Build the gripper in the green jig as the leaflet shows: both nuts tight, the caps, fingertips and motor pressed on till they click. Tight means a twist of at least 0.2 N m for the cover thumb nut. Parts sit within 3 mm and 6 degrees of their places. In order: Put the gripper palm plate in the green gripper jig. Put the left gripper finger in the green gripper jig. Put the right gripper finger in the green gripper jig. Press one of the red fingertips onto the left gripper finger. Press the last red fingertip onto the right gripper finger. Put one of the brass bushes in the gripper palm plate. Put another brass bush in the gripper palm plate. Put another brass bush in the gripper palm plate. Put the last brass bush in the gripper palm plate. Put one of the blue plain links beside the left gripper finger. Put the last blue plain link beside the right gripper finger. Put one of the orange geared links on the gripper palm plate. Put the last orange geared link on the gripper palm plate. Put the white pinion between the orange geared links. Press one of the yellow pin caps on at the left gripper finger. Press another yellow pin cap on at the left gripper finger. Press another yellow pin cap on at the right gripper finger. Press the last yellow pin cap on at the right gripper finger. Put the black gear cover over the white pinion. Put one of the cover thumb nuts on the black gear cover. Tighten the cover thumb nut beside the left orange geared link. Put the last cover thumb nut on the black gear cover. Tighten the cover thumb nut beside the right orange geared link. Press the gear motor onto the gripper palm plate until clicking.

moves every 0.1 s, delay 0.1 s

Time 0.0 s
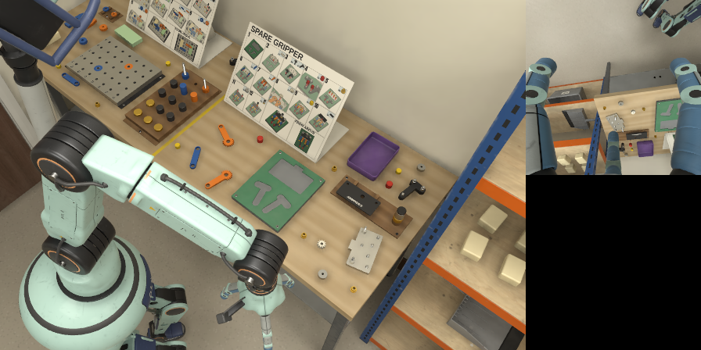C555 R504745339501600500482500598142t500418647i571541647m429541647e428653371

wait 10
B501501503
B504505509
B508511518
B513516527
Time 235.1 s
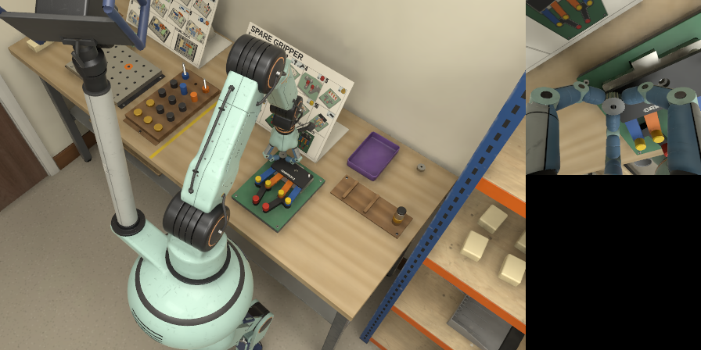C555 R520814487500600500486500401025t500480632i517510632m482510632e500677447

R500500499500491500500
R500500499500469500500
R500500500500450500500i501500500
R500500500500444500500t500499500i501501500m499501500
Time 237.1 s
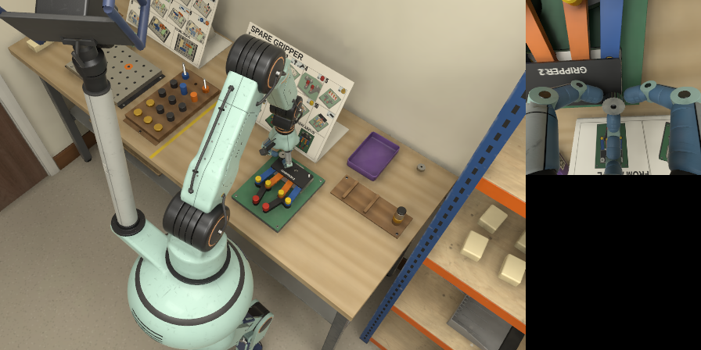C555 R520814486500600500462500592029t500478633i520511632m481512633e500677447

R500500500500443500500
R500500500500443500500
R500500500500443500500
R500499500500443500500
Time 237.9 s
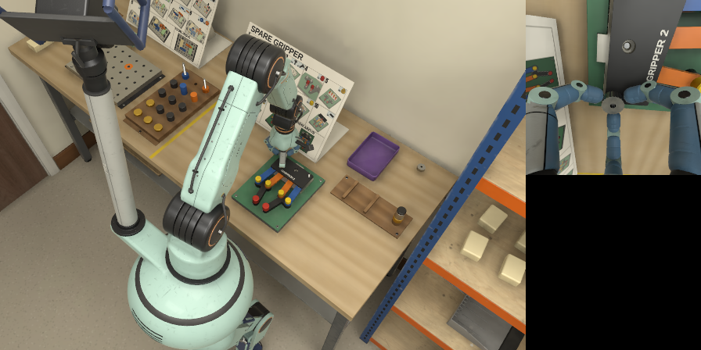C555 R520814486500600500415500447029t500478633i520511632m481512633e499677447

R500500500500492500500
hold
hold
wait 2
R500501500
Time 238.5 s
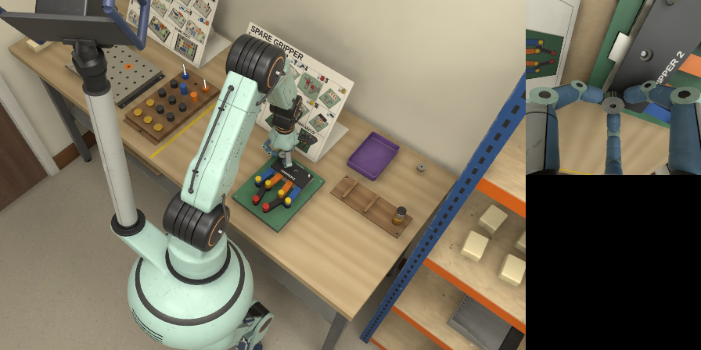C555 R520814486501600500429500429029t500478633i520511632m481512633e499677447

hold
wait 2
Rt500505500i496498501m504497500
hold
Rt500505500i496498500m505497500
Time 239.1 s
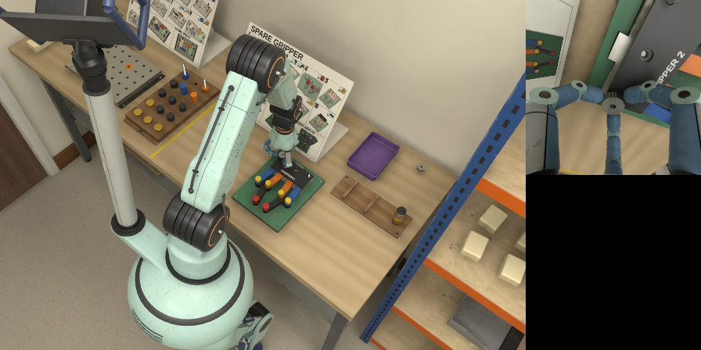C555 R520814486501600500429500429028t500479633i519511632m481511633e500677447

Rt500500499i499499499m501499499
Rt500503497i495497496m505497496
R500501500t500506495i490494493m510494493
Rt500510494i487493491m513492491
hold
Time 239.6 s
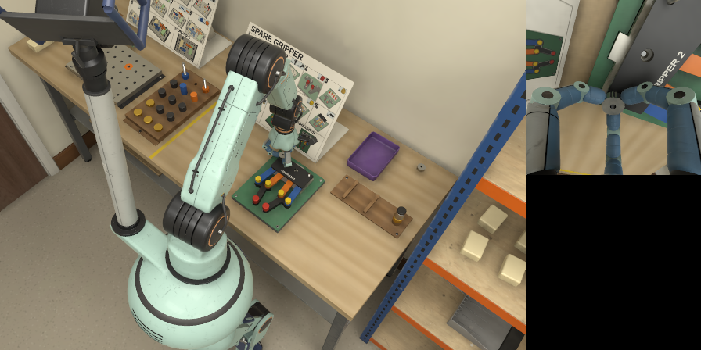C555 R520815486501600500429500429022t500481632i516509632m484510632e500677447

R500500500500509500500t500506496i491495495m509494494
R500500500500531500500t500506497i492496496m508495495
R500499500500549500500
R500499500500556500500t500507496i491495494m509494494
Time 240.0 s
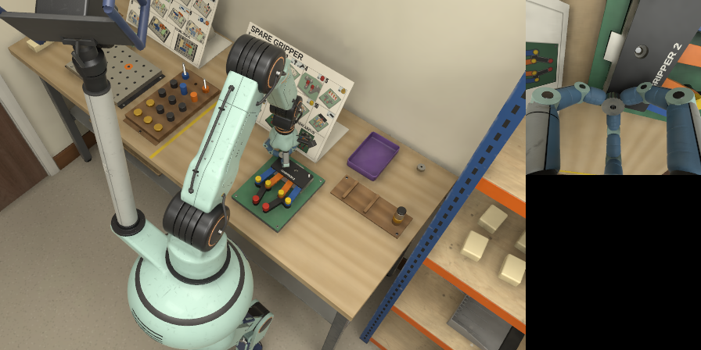C555 R520815486500600500416500446021t500481632i516509632m484509632e500677447

R500500500500557500500t500508495i490494493m510493493
R500500500500558500500t500509495i488493492m511492492
R500500500500557499500
R500500500500557499500
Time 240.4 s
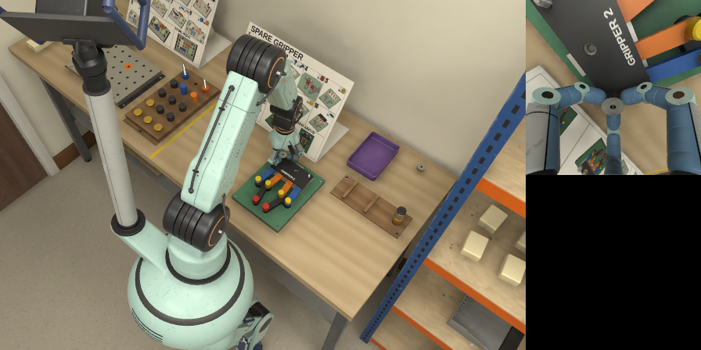C555 R520815486500600500404500528021t500481632i516509632m484509632e500677447

R500500500500558500500i489493493
R500500500500557500500
R500500500500556500500
R500500499500557500500
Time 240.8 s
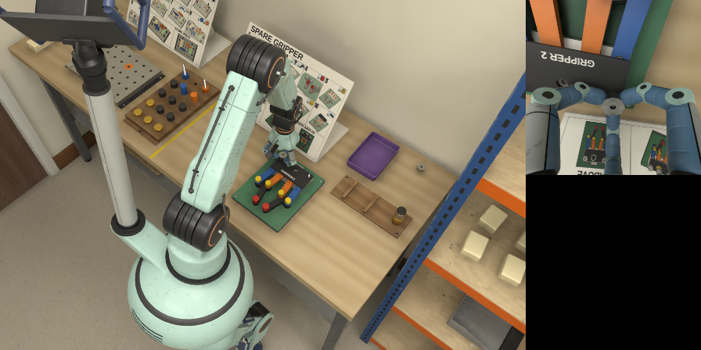C555 R520815487500600500459500591021t500481632i516509632m484509632e500677447

R500500499500557500500
R500500499500557500500
R500500500500556500500
R500500500500557500500
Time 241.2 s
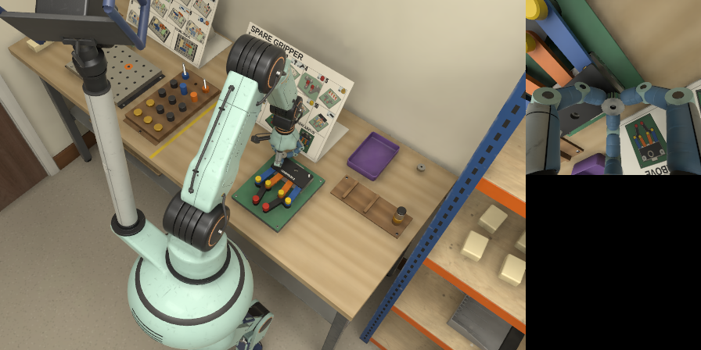C555 R520815486500600500542500591021t500482632i516509632m484509632e500677447

R500500500500558500500
R500500500500558500500
R500499500500557499500
R500499500500558499500
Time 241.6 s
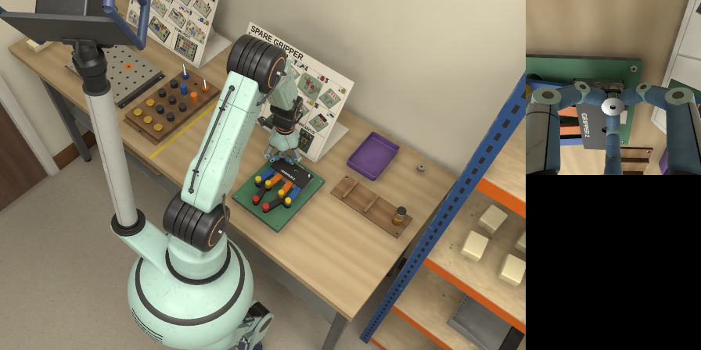C555 R520815486500600500596500527021t500481632i516509632m484509632e500677447

R500500500500556500500
R500500500500557500500
R500500500500557500500
R500500500500558499500
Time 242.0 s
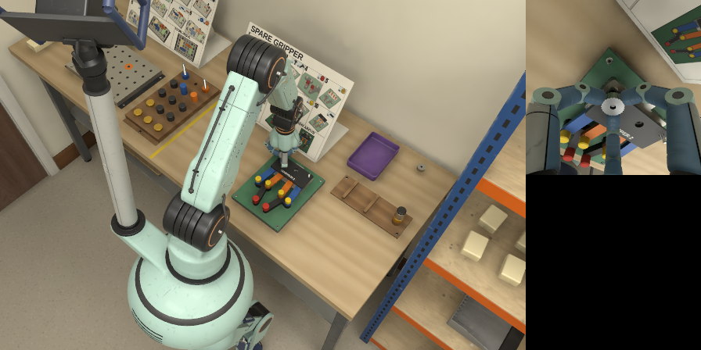C555 R520815486500600500583500445021t500481632i516509632m484509632e500677447

R500500500500557499500
R500500500500557500500
R500500500500549500500
R500500500500526500500
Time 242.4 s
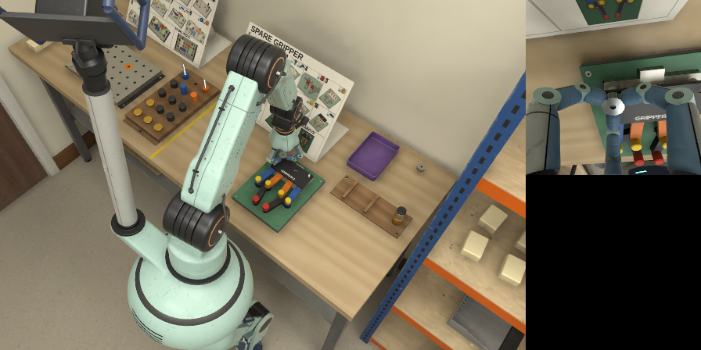C555 R520815486500600500511500401021t500481632i516509632m484509632e500677447

R500499500500508500500
hold
hold
Rt500505497i494496496m508495495
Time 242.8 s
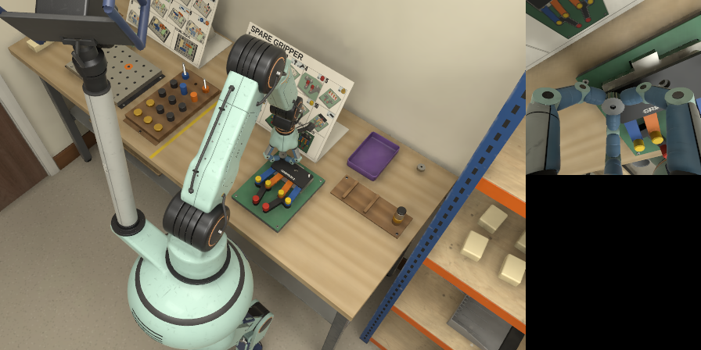C555 R520815486500600500488500401021t500481632i516509632m484509632e500677447

Rt500501499i499499499m502499499
Rt500498500i501501500m499501500
R500500500t500497500i503501500m497502500
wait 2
Ri501501500
hold
R500500500500491500500
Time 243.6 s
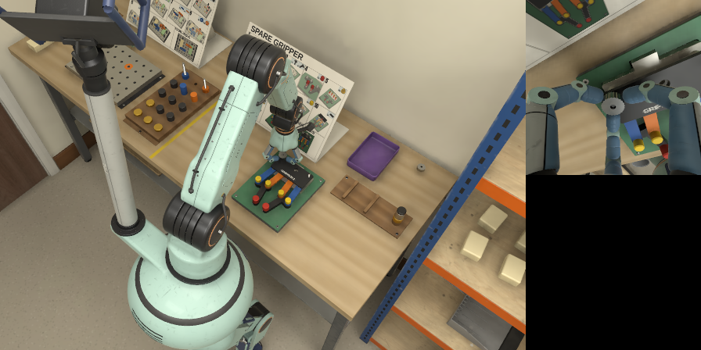C555 R520815486500600500488500401028t500478632i519510632m481511633e500677447

R500500500500469500500
R500500500500451500500
R500500500500444500500
R500500500500443500500
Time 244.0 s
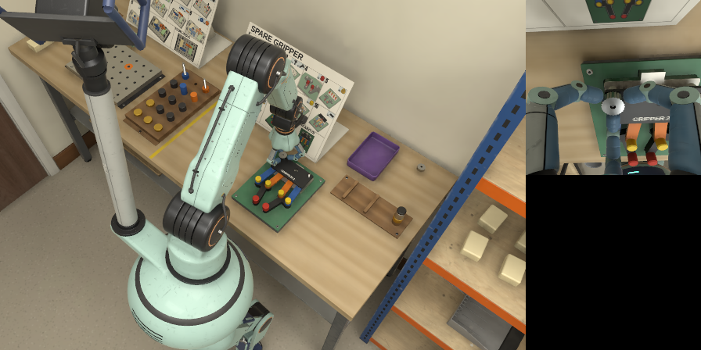C555 R520815486500600500539500408028t500478632i519511632m481511633e500677447

R500500500500442500500
R500500500500443501500
R500500500500443501500
R500500500500444500500
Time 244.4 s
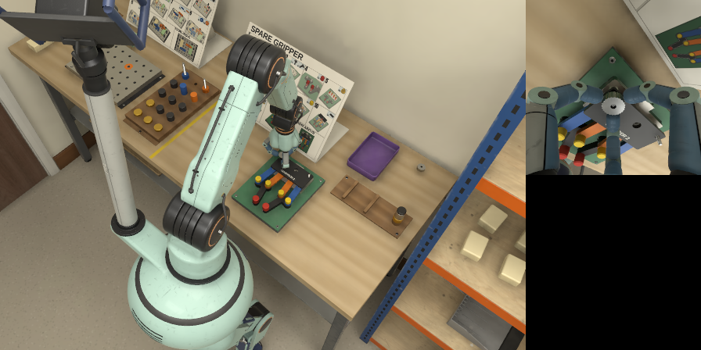C555 R520815486500600500595500470028t500478632i519511632m481511633e500677447

R500500500500443500500
R500500500500443500500
R500500500500443500500
R500500500500443501500
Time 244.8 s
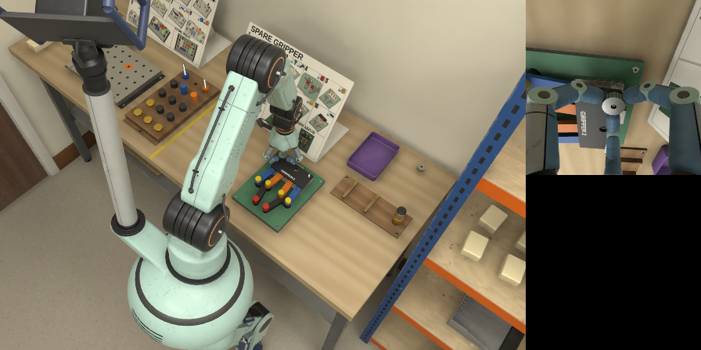C555 R520815486501600500585499553028t500478632i519511632m481511633e500677447

R500500500500442501500
R500500500500443500500
R500500500500442500500
R500500500500443500500
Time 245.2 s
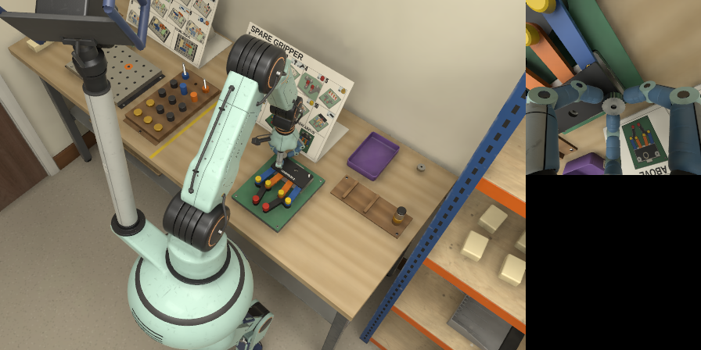C555 R520815486500600500514500599028t500478632i519511632m481511633e500677447

R500500500500444500500
R500499500500443500500
R500499500500444500500
R500500500500444500500
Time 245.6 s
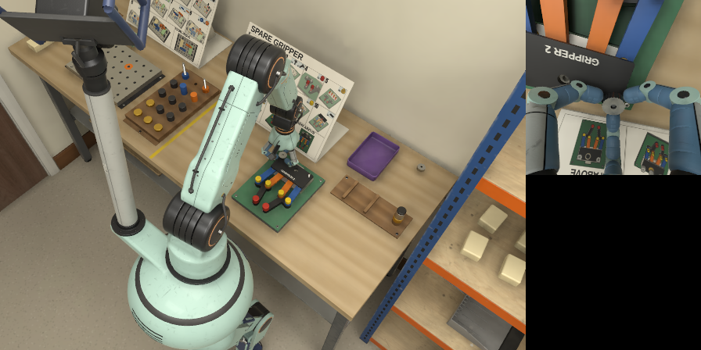C555 R520815486500600500434500575028t500478632i519511632m481511633e500677447

R500500500500443500500
R500500500500443500500
R500500500500443500500
R500500500500443500500
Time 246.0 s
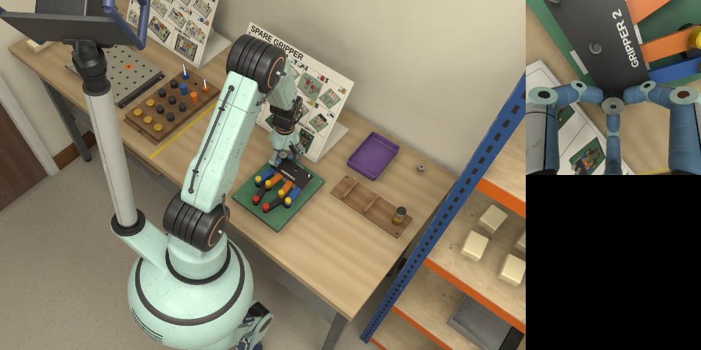C555 R520815486500600500400500498028t500478632i519511632m481511633e500677447

R500500500500444500500
R500500500500452500500
R500500500500473500500
hold
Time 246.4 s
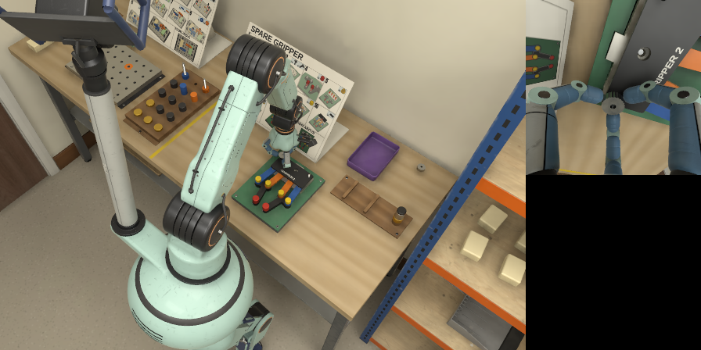C555 R520815486500600500428501431028t500478632i519511632m481511633e500677447

hold
Rt500504500i497498500m503499500
Rt500505500i496498500m504498500
R500501500t500505500m504498500
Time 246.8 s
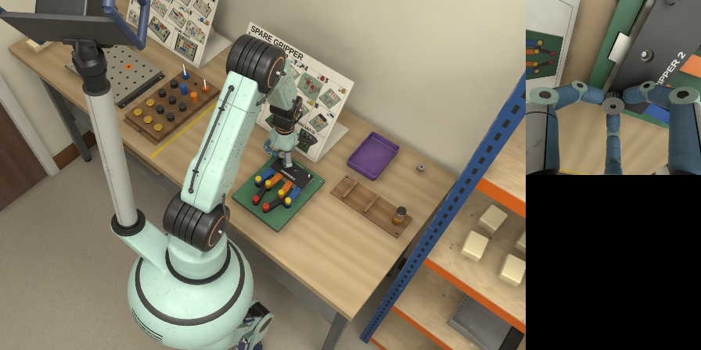C555 R520815486501600500429501429026t500480632i518510632m482510633e500677447

Rt500500499i499499499m502499499
Rt500505496i492495494m509495494
Rt500511493i485491489m516491488
R500500500500501500500t500514491i482490486m518489485
R500500500500518500500t500513492m517490487
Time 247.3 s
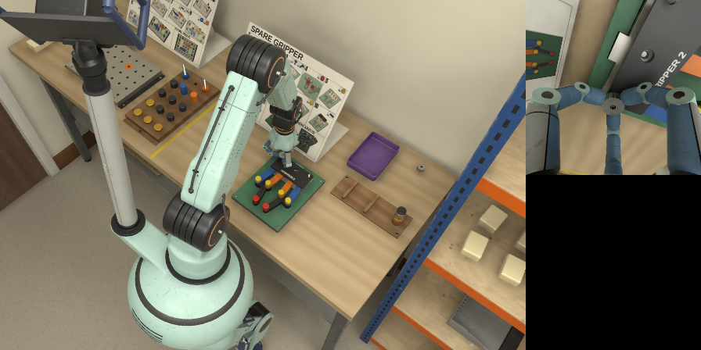C555 R520815486501600500429501430021t500482631i516509631m484509632e500677447

R500500500500540500500i484491488
R500499500500551500500
R500499500500554500500i483491488
R500500500500554500500
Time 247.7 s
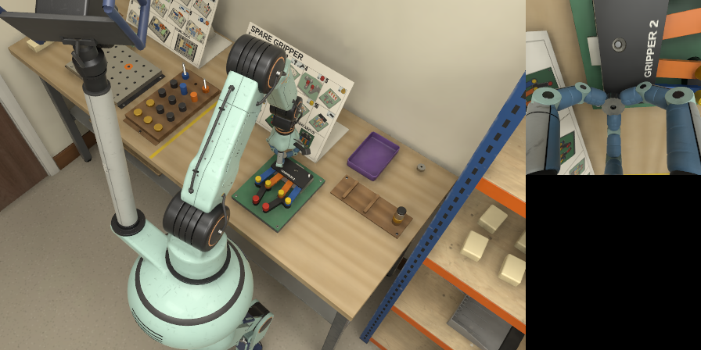C555 R520815486500600500402500481020t500482631i516508631m485510631e500677447

R500500500500555500500
R500499500500554500500
R500499500500555500500
R500500500500554500500
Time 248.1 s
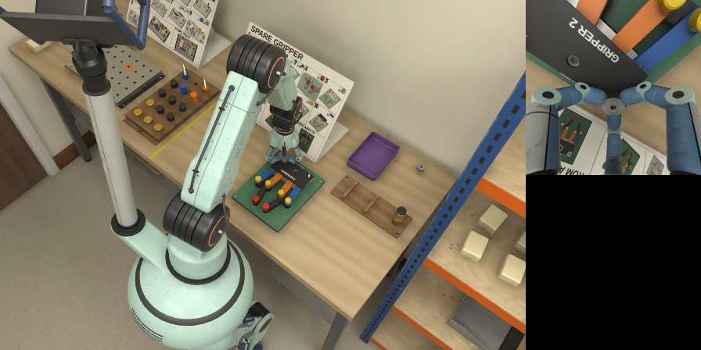C555 R520815486500600500419500559020t500482631i516508631m485510631e500677447

R500500500500555500500
R500500500500554500500
R500500500500554500500i483492488m515488488
R500500500500555500500
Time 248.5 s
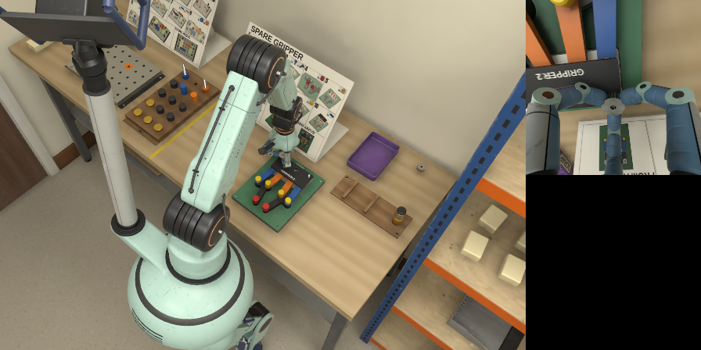C555 R520815486500600500488500599020t500482631i516508631m485510631e500677447

R500500500500554500500
R500500500500535500500
R500500500500514500500
hold
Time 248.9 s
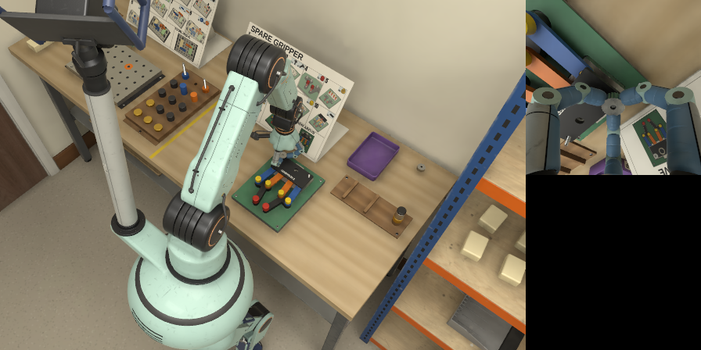C555 R520815486500600500549500587020t500482631i516508631m485509631e500677447

hold
R500500500500512500500
R500500500500524500500
R500500500500528500500
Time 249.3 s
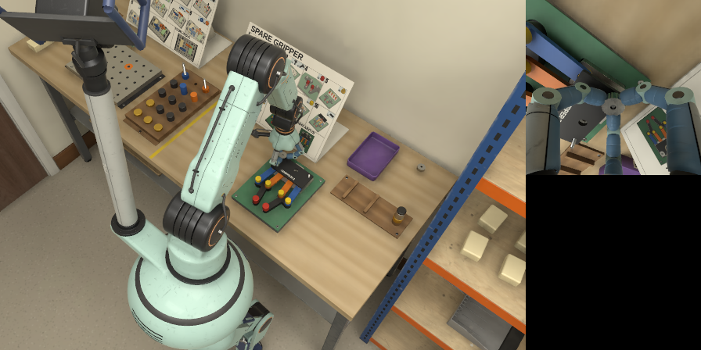C555 R520815486500600500560500580020t500482631i516508631m485509631e500677447

R500500500500528500500
R500500500500528500500
R500500500500527499500
R500500500500528499500
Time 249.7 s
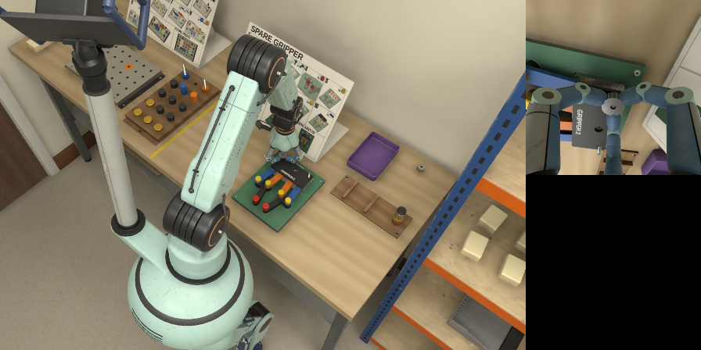C555 R520815486500600500587500548020t500482631i516508631m485509631e500677447

R500500500500528500500
R500500500500528500500i482493488
R500500500500528500500
R500500500500528500500i481495488m513486488
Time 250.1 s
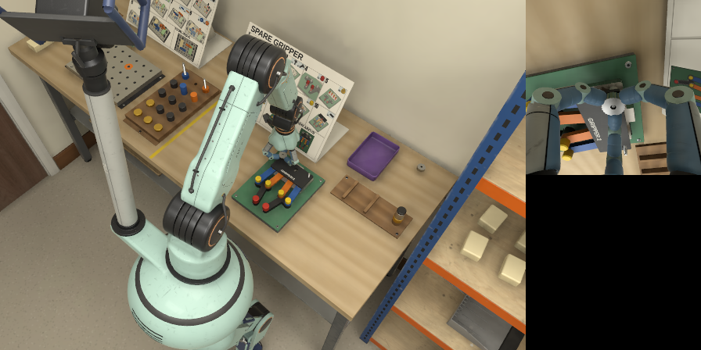C555 R520815486500600500600500509019t500482631i517507631m486510631e500677447

R500500500500528500500
R500500500500528499500
R500500500500529499500
R500500500500529500500
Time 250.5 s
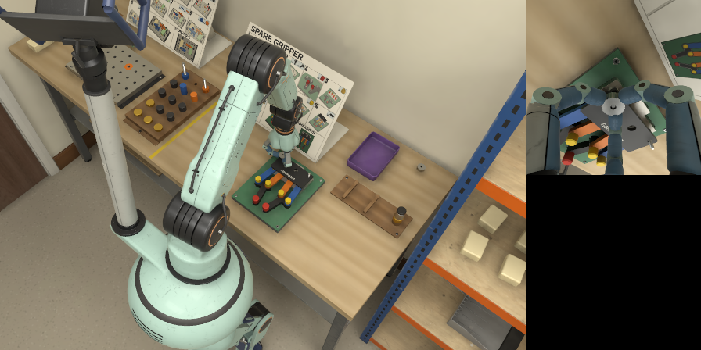C555 R520815486501600500594500467019t500482631i517506631m487511631e500677447

R500500500500527500500i480497488m512484488
R500500500500520500500
R500500499500514500500i481501489m511481488
R499500499500511500500
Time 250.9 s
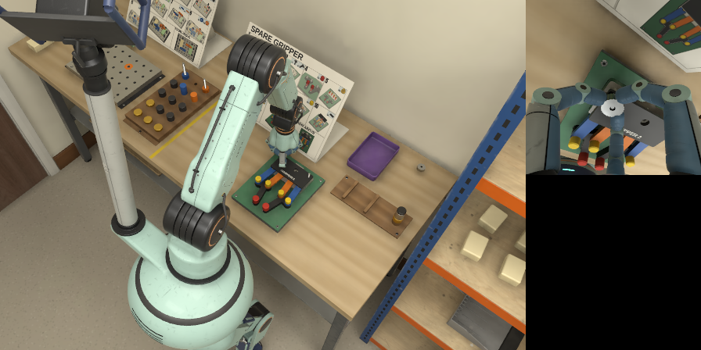C555 R520815487500600500578500437019t500482631i516502630m487513631e500677447

R499500499500510500500i481504490m510479488
R499500499500510500500i480504490m509478487
R500500500500499500500
hold
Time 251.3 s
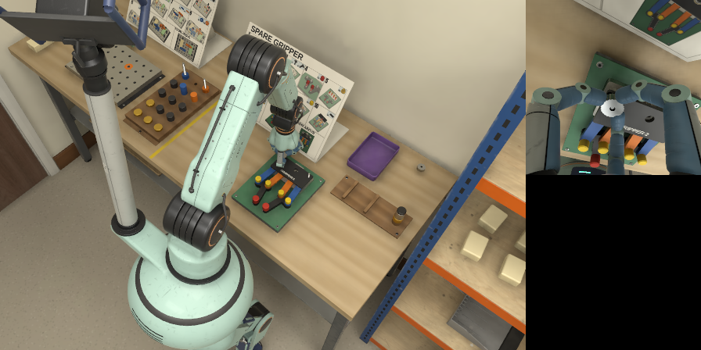C555 R520815487500600500570500428019t500482631i516502630m487514631e500677447

Rt500513492i481505490m509476487
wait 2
Rt500510493i484503492m509480489
R499501499t500504498i495500498m504492497
R499500499t500499500i501500500m500500501
R499498499t500497500i502502500m498501500
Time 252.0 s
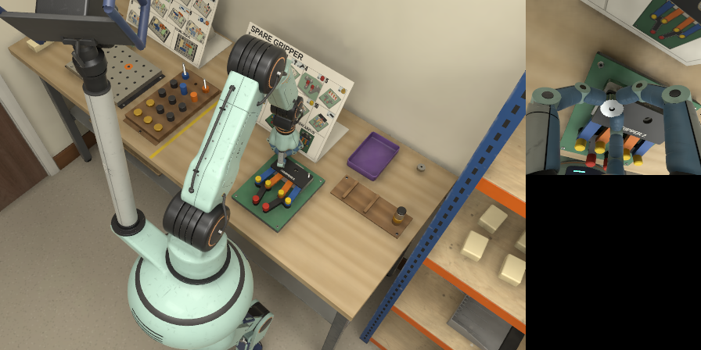C555 R520815487500600500573500431020t500482632i516503630m486514632e500677447

R499493500t500495500i503503500m495501500
R500486500t500493501i506507500m492501500
R500480500t500495501i507508501m492500500
R500479500i504507501m495499500
